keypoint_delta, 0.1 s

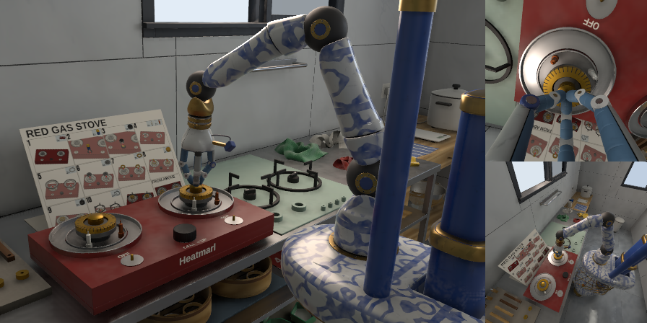R -106 440 1172, -5 100 5, -81 -1 -58, 1, tips 0 -8 145, 6 5 145, -8 5 146. Base. Camera 576, 1 31 95, 100 -4 0

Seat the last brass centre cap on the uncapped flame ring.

R499511499506499503498499497t500501500i498498499m504497498 B500500500
